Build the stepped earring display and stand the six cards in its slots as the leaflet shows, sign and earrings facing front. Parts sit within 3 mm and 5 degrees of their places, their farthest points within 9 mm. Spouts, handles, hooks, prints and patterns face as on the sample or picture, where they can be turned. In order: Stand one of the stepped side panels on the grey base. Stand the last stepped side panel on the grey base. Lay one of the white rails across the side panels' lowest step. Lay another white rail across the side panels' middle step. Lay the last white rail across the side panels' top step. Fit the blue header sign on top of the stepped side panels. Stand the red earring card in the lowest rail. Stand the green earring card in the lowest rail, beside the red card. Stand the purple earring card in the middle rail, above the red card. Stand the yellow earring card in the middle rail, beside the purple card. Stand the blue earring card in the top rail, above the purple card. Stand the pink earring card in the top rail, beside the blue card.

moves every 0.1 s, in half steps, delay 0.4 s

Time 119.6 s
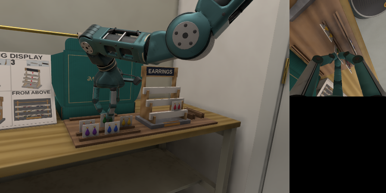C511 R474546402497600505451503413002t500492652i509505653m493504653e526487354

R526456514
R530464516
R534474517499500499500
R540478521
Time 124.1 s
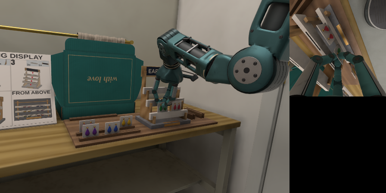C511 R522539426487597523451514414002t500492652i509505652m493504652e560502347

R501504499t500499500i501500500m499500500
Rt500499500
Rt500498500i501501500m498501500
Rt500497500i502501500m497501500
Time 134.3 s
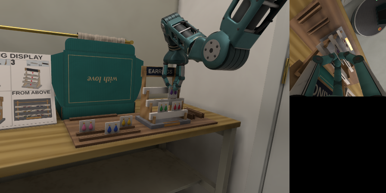C511 R534525441501600500450500413002t500492653i509505652m492504652e552492371

R500512494530500519500i494495497m504500499
R497500500495500497500i494495497m504500499
R497498503i494495497m504500499
Ri494495497m504500499
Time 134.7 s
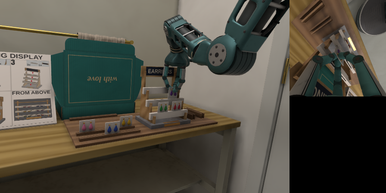C511 R534527442496599510450507414002t500492653i509505652m493504652e554494367

Ri494495496m504500498
Ri494495496m504500498
Ri494494496m504501498
Rt500503499i496496498m503500499
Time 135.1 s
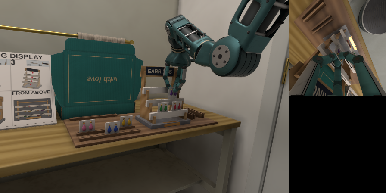C511 R534527441495599511450507414002t500492652i509505652m492504653e555495365

R499500501t500501500i498499500m501500500
Rt500499500i501500500m499500500
Rt500498500m499501500
Rt500498500i502501500m498501500
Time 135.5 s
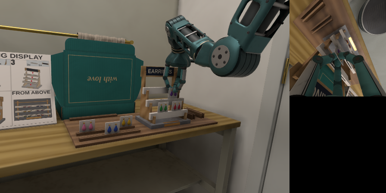C511 R534527441495599511450507414002t500492652i509505652m492504652e555496365

Rt500497500i502501500m497501500
R501500499t500497500i503502500m497502500
Rt500497500m497502500
Ri501500500
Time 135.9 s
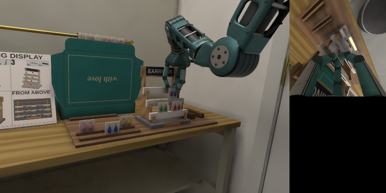C511 R534527441495599511450507414005t500490653i510506653m491505653e555496365

hold
hold
R500498500
R500496500
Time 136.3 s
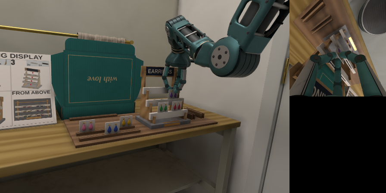C511 R534527441495599511450507414011t500487653i513508653m488507653e556496365

R500488500
R497478497t500497500i501501500m498501500
R488470484t500496500i503502500m497502500
R475468469
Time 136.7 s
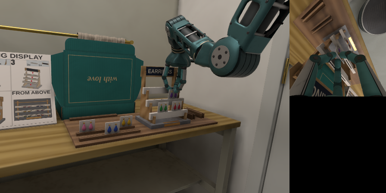C511 R534526441495599511450507414012t500486653i513507653m487507653e556496365

R458482447499500499500i502501500
R443498430496500498500
R432514424496500498500
R426524429496500498500
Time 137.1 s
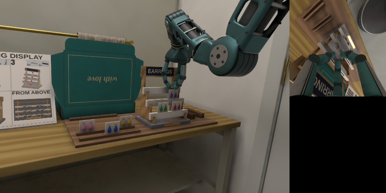C511 R533522439495599511450507414017t500483653i514508653m486508653e555495366

R421532439496498498500
R418538447494498500500
R414542459494500500500
R413546466
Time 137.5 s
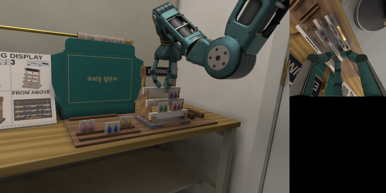C511 R520522425496599510450506414019t500482653i515509653m485509653e551497360

R419550473497500500500
R430552479
R450548486
R469540493499500501500
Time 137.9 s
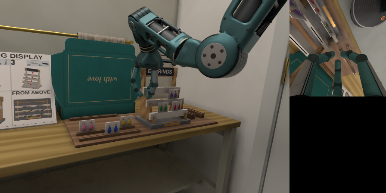C511 R503530415497600506450504413019t500482653i515509653m484509653e545496356

R486530496
R496516498
R500508500
hold
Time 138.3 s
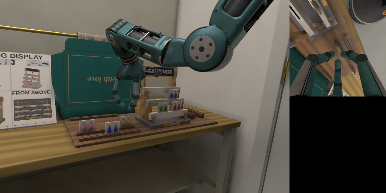C511 R490541411498600505450504413019t500482653i515509653m484509653e537493356

hold
hold
hold
R500512500
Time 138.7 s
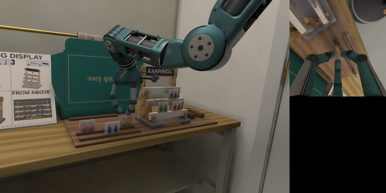C511 R489544411497600505450503413019t500482653i515509653m484509653e536492356

R500524500t500501500i499499500m501500500
R500530500500498500500t500505498i495497498m505497498
R500526500t500502500i498499500m502499500
hold
R501504499
hold
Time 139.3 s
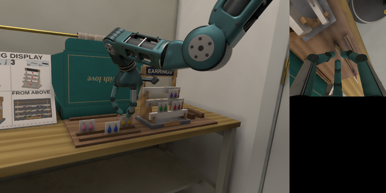C511 R489546411497600505450503413019t500482653i515509653m484509653e536493356

Rt500506500i495497500m505497500
hold
Rt500506500
Rt500506500i495497500m505497500
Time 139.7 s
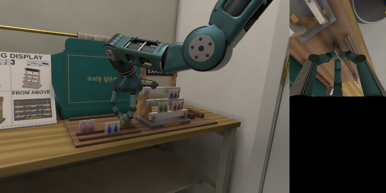C511 R489550411497600505451503413015t500485653i513508653m486508653e537493356

Rt500501499i499500499m505497499
Rt500502499i497498499m502499499
Rt500505497i492496495m505497496
Rt500506497
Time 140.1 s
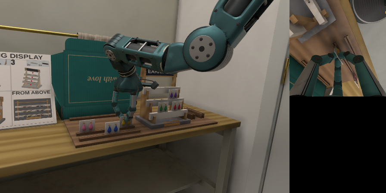C511 R489550410497600505451503413006t500490653i510506653m490506653e537493355

R500496500m505497497
R500490500
R500484500
R500480500t500504498
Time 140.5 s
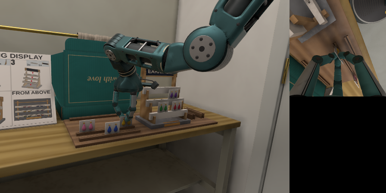C511 R489550410497600505451503413003t500491653i509505653m492505653e537493355

R499482501
hold
hold
hold
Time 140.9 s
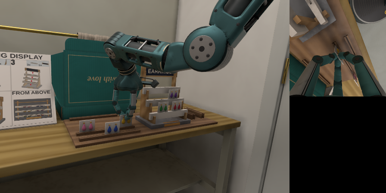C511 R489548410497600505451503413002t500492652i509505653m492504652e537493355

hold
hold
R503490500
R506476500
R517458504
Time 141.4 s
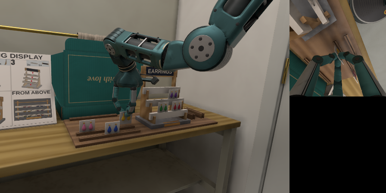C511 R489546411497600505451503413002t500492652i509505653m492504652e537493356

R531446507499500499500
R553436511496500498500
R571436519495500497500
R582442531493498495500
R581452545492498494500
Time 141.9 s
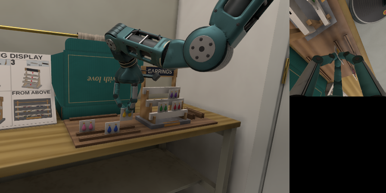C511 R490541411497600505451503413002t500492652i509505653m492504652e537493356

R572464562493498493500
R559476571495500494500
R542490565496500496500
R529500550
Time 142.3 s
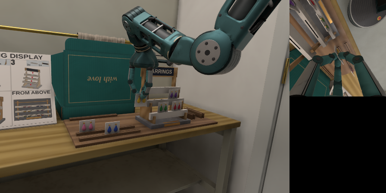C511 R504528415499600502451501413002t500492652i509505653m492504652e542494358

R515506532499498499500
R508506515i493495496m505499498
R501504504
R500504500
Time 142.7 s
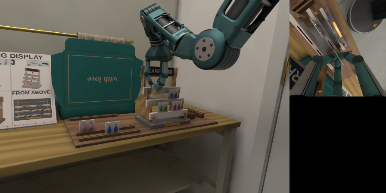C511 R517523428502600497452498412002t500492652i509505653m492504652e544492367

Ri493495496m505499498
Ri493495496m505499498
Ri493495496m505499498
Ri493495496m505499498
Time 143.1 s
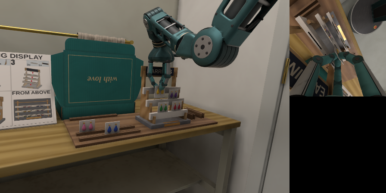C511 R519524432503600496453498412002t500492652i509505653m492504652e545490369

Ri493495496m505499498
Ri493495496m505499498
Ri493495496m505499498
R500502500i493495496m505499498
R500504500499500501500i493495496m505499498
R501508499i493495496m505499498
R500510500501502501500i493495496m505499498
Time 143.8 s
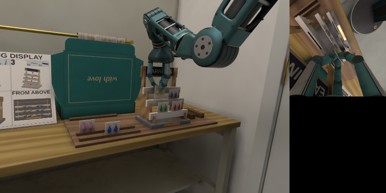C511 R519524432503600496453498412002t500492652i509505653m492504652e545491369

R501510499512500508500i493495496m505499498
R501508499525500515500i493495496m505499498
R502508496533500519500i493495496m505499498
R502506496534500520500i493495496m505499498
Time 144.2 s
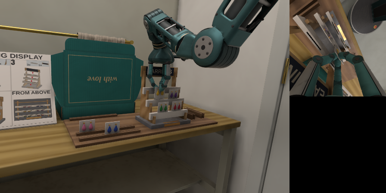C511 R519525432502600496453497412002t500492652i509505653m492504653e545491369

R502508496525500515500i493495495m505499497
R501510499512500508500i493495495m505499497
Ri493495496m505499498
Ri493495496m505499498
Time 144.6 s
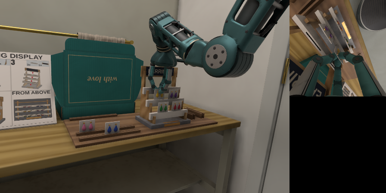C511 R519527432492599514452508413002t500492652i509505653m492504653e550496362

R500504500500500500500i493495497m505499498
R500504500i493495497m505499498
Ri493495496m505499498
Ri493495496m505499498
